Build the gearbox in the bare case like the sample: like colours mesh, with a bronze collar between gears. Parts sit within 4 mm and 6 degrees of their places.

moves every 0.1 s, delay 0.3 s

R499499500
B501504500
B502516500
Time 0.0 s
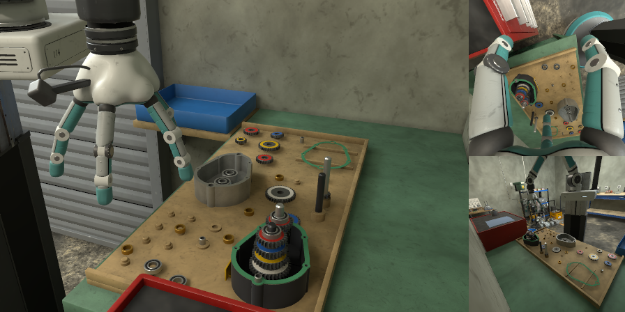C526 R464562381500600500506500600158t500410647i585472647m553573647r447573647l415472647e418426434

R500499502 B504531500
B506544500
B508552500
B508556500
B508555500
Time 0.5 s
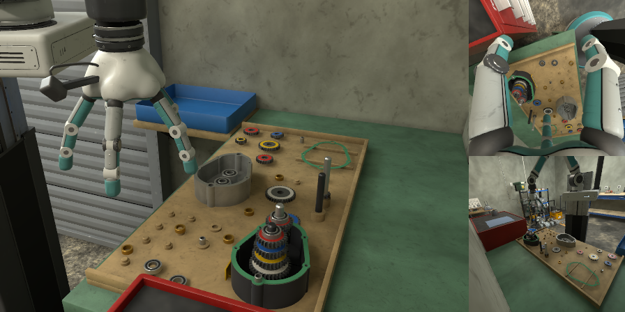C526 R467562392500600500506500600158t500410647i585472647m553573647r447573647l415472647e420425447

B507550501
B506540501
B503526500
B501511500
hold
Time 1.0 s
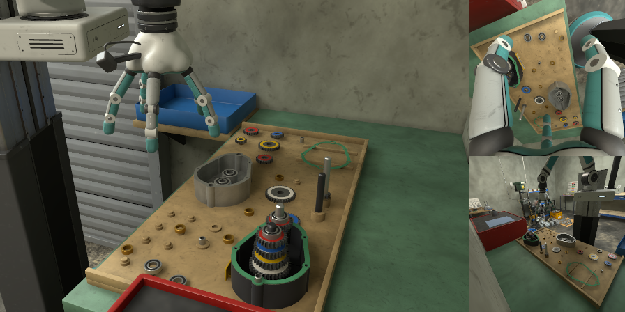C526 R473561421500600500506500600158t500410647i585472647m553573647r447573647l415472647e426426474

hold
hold
hold
hold
hold
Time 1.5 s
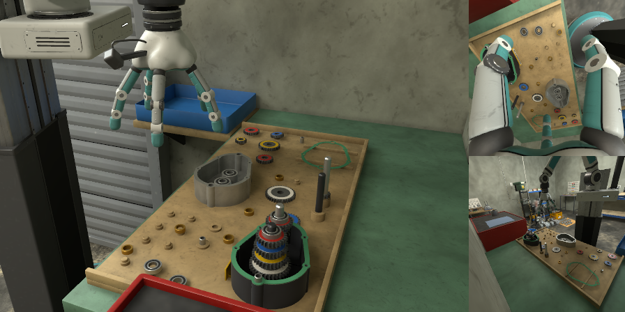C526 R473562423500600500506500600158t500410647i585472647m553573647r447573647l415472647e427426476

hold
hold
Ri501500499l499500499
Ri508498496l492498496
Ri516495491l484495491
Ri520493489l480493489
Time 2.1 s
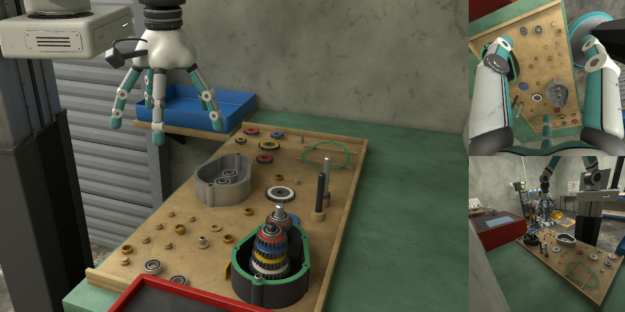C526 R473562423500600500506500600158t500410647i585472647m553573647r447573647l415472647e427426477

Ri518494488l482494488
Ri514495489l486495489
Ri506498495l494498495
Ri506498494l494498494
Ri504499496l496499496
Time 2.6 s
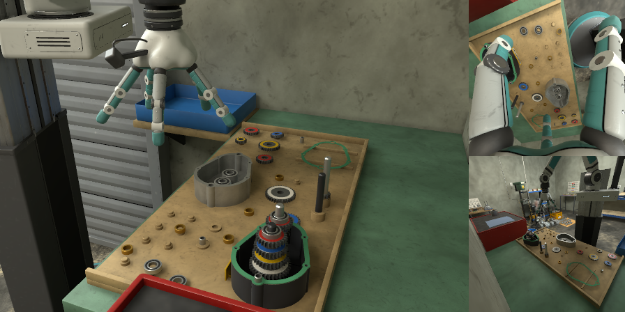C526 R473562423500600500506500600158t500410647i608465634m553573647r447573647l392465634e427426477

R501501503500501500500t500503500m498498500r502498500
R504505508500503500500t500507500i501500499m496495500r504495500l499500499
R507509514500506500500t500509500m495492500r505492500
R511514520500509500500t500510500m494491500r506491500
R514518525500512500500t500509500m494491500r506491500
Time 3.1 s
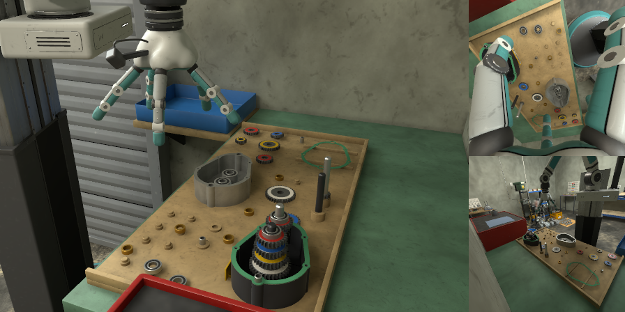C526 R474563425500600500508500600157t500413647i613463629m551570647r449570647l387463629e428426477

R517521529500514500500t500507500m494491500r506491500
R518522531500515499500t500505500m494491500r506491500
R518523532500515499500t500505500m493491500r507491500
R517521530500514500500t500506500m493491500r507491500
R516519527500512500500t500507500m493491500r507491500
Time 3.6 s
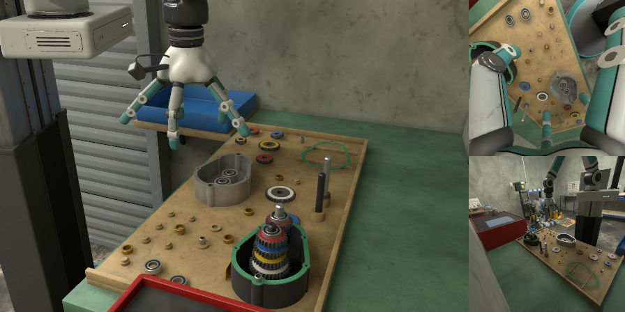C526 R482573438500600500530500595127t500427647i613463629m542557647r458557647l387463629e436429478

R513516523500510499500t500508500m497497500r503497500
R509511517501508499500t500509500m497497500r503497500
R505507511501505500500t500509500m498497500r502497500
R503504505500503499500t500499500m499498500r501498500
R500502502t500513498i496501503m490486497r510486497l504501503
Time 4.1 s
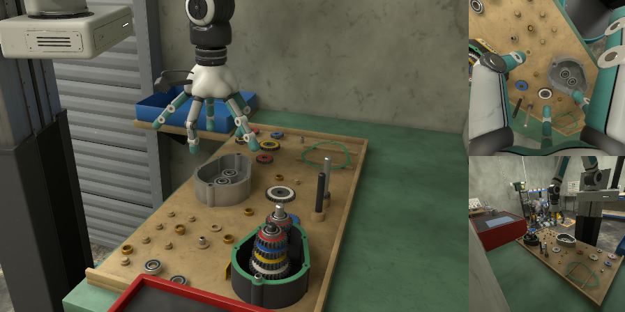C526 R490583452500600500550500586103t500437647i613463629m534547647r466547647l387463629e445433480

R499500501t500501500i500500501m499499500r501499500l500500501
Rt500504500m501501500r499501500
Rt500500501m503504501r497504501
Rt500502500
hold
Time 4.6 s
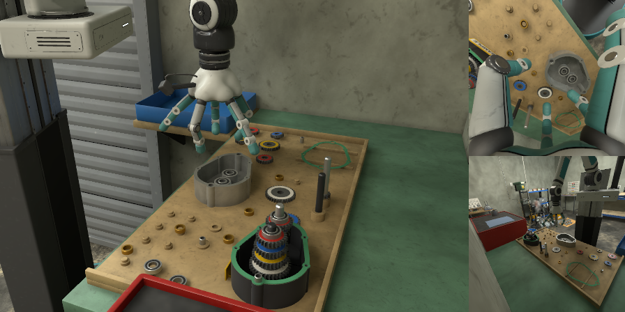C526 R491584454500600500553500585089t500445647i612464630m530542647r470542647l388464630e446434480

hold
hold
hold
R498499500
R498498500
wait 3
R499493499500501500500t500503500m498497500r502497500
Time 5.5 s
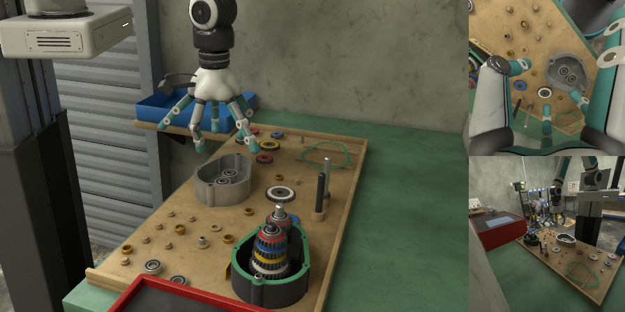C526 R491584454500600500553500585090t500447647i613464629m531543647r469543647l387464629e446434480

R498488496500502500500t500507500m496495500r504495500
R496494486500506500500t500510500m494492500r506492500
R495506476500510500500t500511500m493491500r507491500
R494517469500513500500t500511500m493490500r507490500
R493523467500514500500t500511500m493490500r507490500
R493524466500514500500t500511500m493490500r507490500
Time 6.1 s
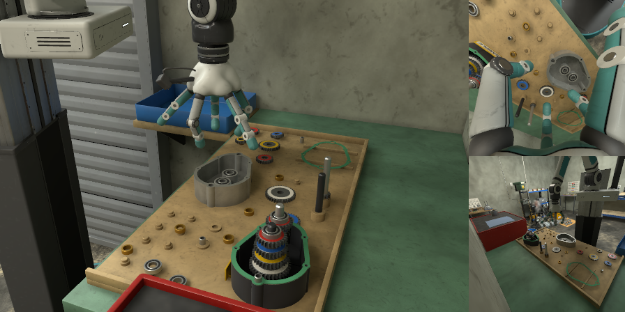C526 R490582450500600500558500581076t500455647i613464629m527537647r473537647l387464629e445434478

R493524466500515500500t500512500m493490500r507490500
R492524466500515500500t500512500m493490500r507490500
R493523467499514500500t500505498m497496498r503496498
R494523472499512500500t500517492i496501503m490487493r510487493l504501503
R495523478499510500500t500502500i501500500m498498500r502498500l499500500
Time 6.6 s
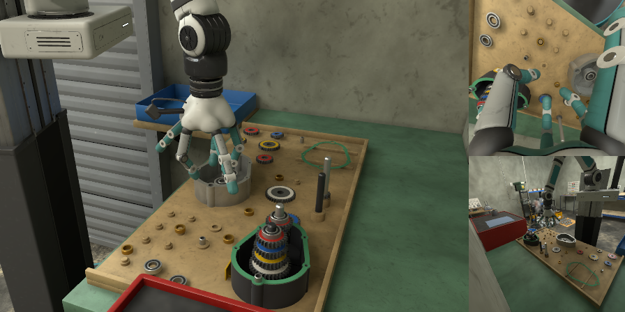C526 R487595431500600501578499563041t500472647i613464629m517523647r483523647l387464629e449446463

R497520487500506500500t500503499i500500501m498497499r502497499l500500501
R498516495t500513492i497501503m492489493r508489493l503501503
R498510500499501500500t500498502i501500499m501501502r499501502l499500499
R499504501t500504498i499500500m497496498r503496498l501500500
R499501501t500489507i504499496m505507505r495507505l496499496
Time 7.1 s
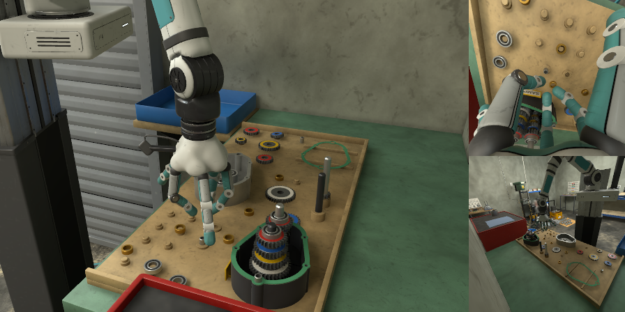C526 R485607419500600501588500548021t500482644i613464629m511515645r489515645l387464629e451456454

Ri502499498l498499498
hold
Rt500500501i504498496m501501501r499501501l496498496
Rt500503498m499498499r501498499
Rt500510495i502500498m495493496r505493496l498500498
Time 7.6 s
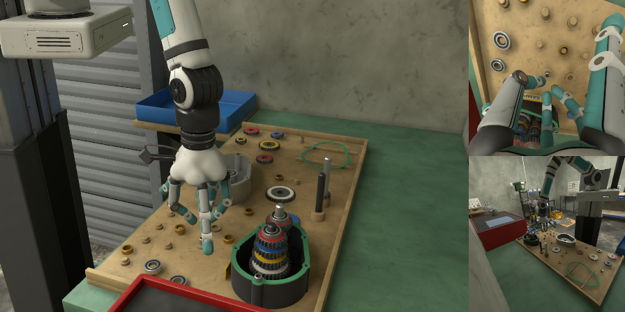C526 R485610419500600500588500547022t500480646i608465633m511515646r489515646l392465633e452457454

Rt500501500i504499497m500499500r501500500l496499497
Rt500505498i502500498m497496498r503497498l498500498
Rt500509495i499500500m495493496r505493496l501500500
Rt500497502i504499496m501502502r498502502l496499496
R500500501i502499498l498499498
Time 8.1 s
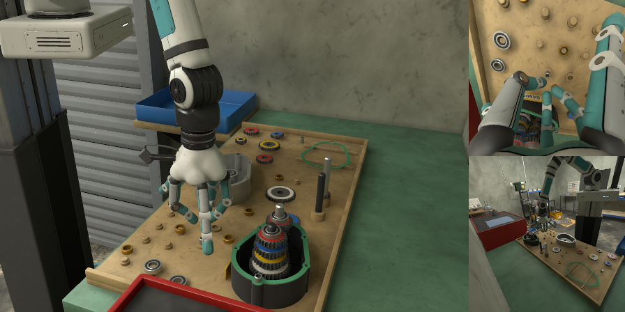C526 R485610419500600500588500547015t500485645i609465633m509513645r491513645l391465633e452457454

R500506501t500491505
R499513501
R499516501500499500500
R499516501
R499514501
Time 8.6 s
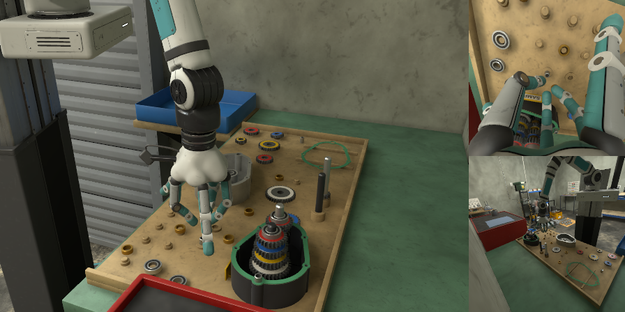C526 R485612419500600500588500547019t500482647i607465634m510514646r489514646l393465634e453460453

R499512501l496499497
R499510501
R499507500i504499497
Rl497499497
R499500501
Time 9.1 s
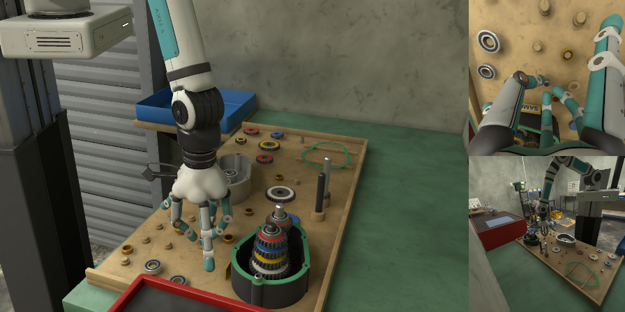C526 R485620419499600501588500548020t500482647i607465634m510514647r489515647l391465633e455466450

Rt500502500i503499497m499499500r501499500
Rt500505500m497496500r503496500
Rt500505500
Rt500505500m497496500r503496500
Rt500505500m497495500r503496500
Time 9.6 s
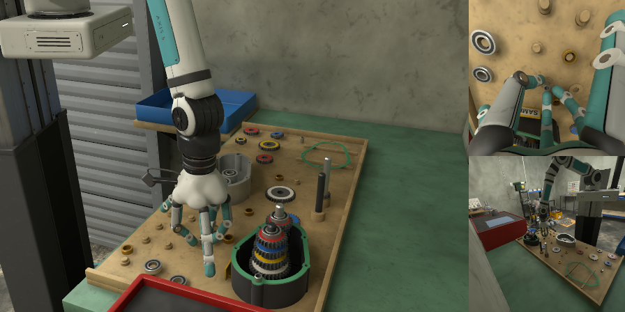C526 R485621419500600500588500548019t500482647i611464631m510514647r489515647l388464630e455467450

Rt500505500m497495500r503496500
Rt500502499m499498499r501499499
Rt500505497i498501502m497496497r503496497l502501502
Rt500507495i494502505m495495495r504495496l506502505
Rr504495496
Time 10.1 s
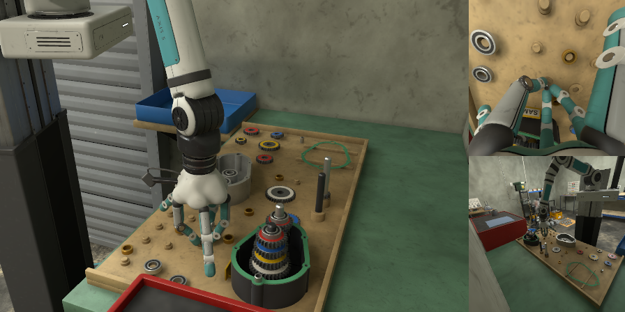C526 R485621419500600500588500548009t500488648i612463629m507510648r492510648l388463629e455466450

Ri494502505m496495496l506502505
Ri494502505l506502505
Ri494502505l506502505
R499498500i494502504l506502504
R499492500i494502504l506502504
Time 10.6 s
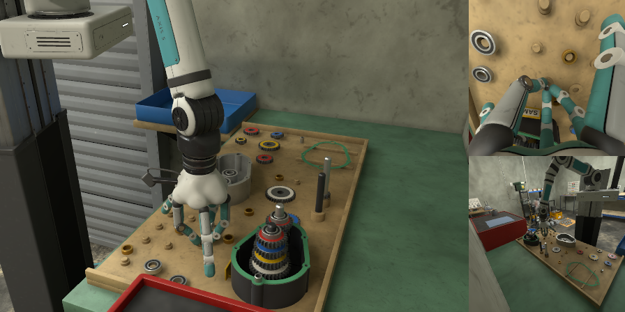C526 R485621419500600500588500548008t500489647i606466635m507509647r492510646l394466635e455467450

R499484503i493502504l507502504
R500479513500501499500i493502504l507502504
R501477525
R502478536500502500500i495502503l505502503
R502480544500503500500
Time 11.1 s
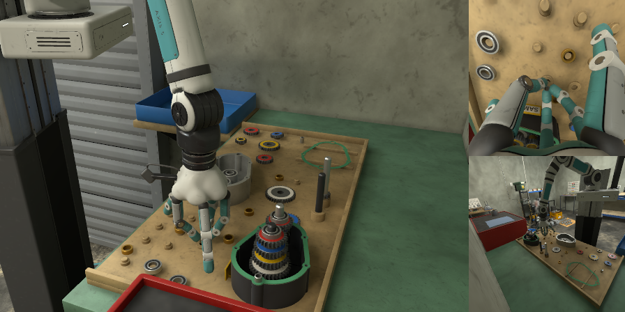C526 R485617420500600500588500548008t500489647i597469641m507509647r492510646l403469641e454461453

R502481547500503500500
R502482547501503500500
R502485544501503500500
R502490538
R501499526500501500500
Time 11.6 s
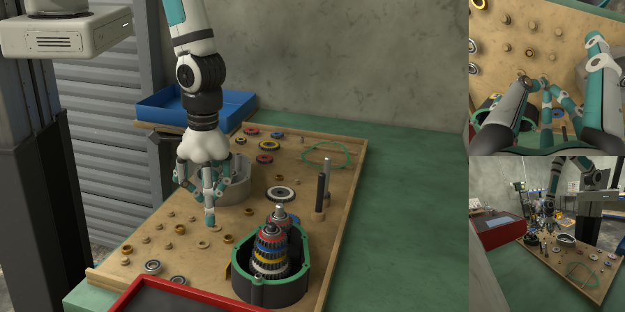C526 R486606442500600500590500544008t500489647i591471645m507509647r492510646l409471645e455448467

R500506513
R499508505
R499505501
hold
R499500500
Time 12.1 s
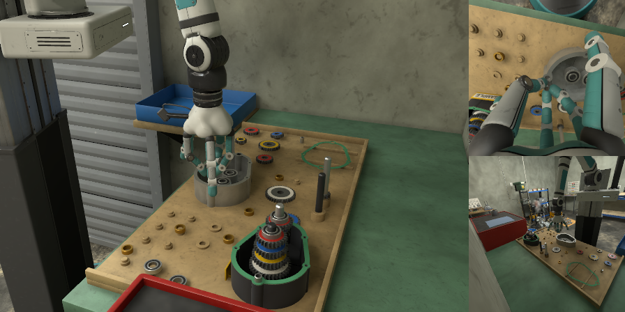C526 R487605456500600500591500541008t500489647i591471645m507509647r492510646l409471645e458447474

hold
hold
hold
R499502500
R500504499
R500504499500501501500
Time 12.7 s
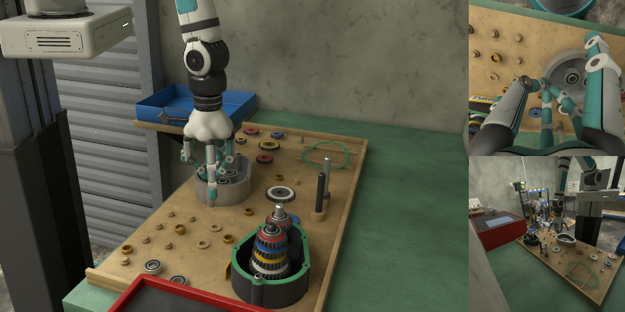C526 R487606456500600500591500541008t500489647i591471645m507509647r492510646l409471645e458447473

R499503500
R499503500
R499503500
R500503500
R499502500i499500500m495496496l501500500
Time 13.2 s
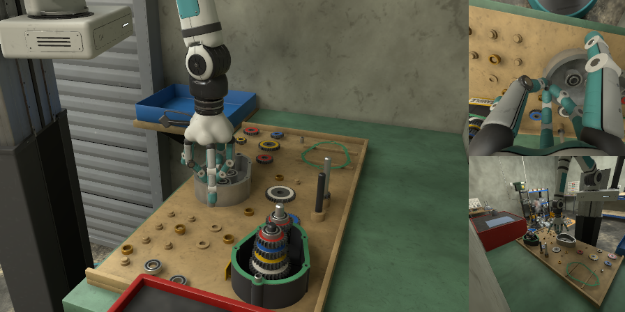C526 R487608456499600500591501540008t500489647i591471645m507509647r492510646l409471645e459449473

R499501500
hold
hold
R499502501t500509495i501499499m494494496r505494496l499500499
R499504501t500516490i504499498m490488492r509488492l496499498
